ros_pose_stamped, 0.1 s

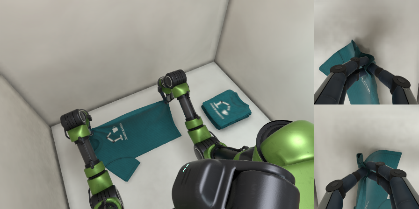R 657 -217 174, 0 0 -100, -97 -23 0, 0, tips 0 -6 145, 12 7 146, -12 8 146. L 655 213 174, 0 0 -100, 97 -25 0, 0, tips 0 10 145, 12 -4 147, -12 -3 146. Base. Camera 41 99 1107, 53 -23 -82, -44 -90 -4
right_pose: {position: {x: 0.6574, y: -0.2169, z: 0.1740}, orientation: {x: -0.786, y: 0.619, z: 0.001, w: 0.000}}
right_gripper: {position: 0.0000}
right_thumb: {thumb_x: 0.0000, thumb_y: -0.0065, thumb_z: 0.1450}
right_index: {index_x: 0.0115, index_y: 0.0073, index_z: 0.1460}
right_middle: {middle_x: -0.0115, middle_y: 0.0084, middle_z: 0.1464}
left_pose: {position: {x: 0.6551, y: 0.2130, z: 0.1738}, orientation: {x: -0.789, y: -0.614, z: 0.000, w: 0.002}}
left_gripper: {position: 0.0000}
left_thumb: {thumb_x: 0.0000, thumb_y: 0.0099, thumb_z: 0.1445}
left_index: {index_x: 0.0115, index_y: -0.0039, index_z: 0.1466}
left_middle: {middle_x: -0.0115, middle_y: -0.0029, middle_z: 0.1458}
base: {forward: 0.0000, left: 0.0000, turn_left: 0.000}

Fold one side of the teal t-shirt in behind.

right_pose: {position: {x: 0.6707, y: -0.2179, z: 0.2097}, orientation: {x: -0.786, y: 0.619, z: 0.003, w: 0.002}}
right_thumb: {thumb_x: 0.0000, thumb_y: 0.0254, thumb_z: 0.1228}
right_index: {index_x: 0.0115, index_y: -0.0174, index_z: 0.1319}
right_middle: {middle_x: -0.0115, middle_y: -0.0186, middle_z: 0.1319}
left_pose: {position: {x: 0.6683, y: 0.2132, z: 0.2096}, orientation: {x: -0.789, y: -0.614, z: 0.001, w: 0.002}}
left_gripper: {position: 0.0001}
left_thumb: {thumb_x: 0.0000, thumb_y: -0.0222, thumb_z: 0.1237}
left_index: {index_x: 0.0115, index_y: 0.0218, index_z: 0.1310}
left_middle: {middle_x: -0.0115, middle_y: 0.0212, middle_z: 0.1312}
base: {forward: 0.0000, left: 0.0001, turn_left: 0.000}
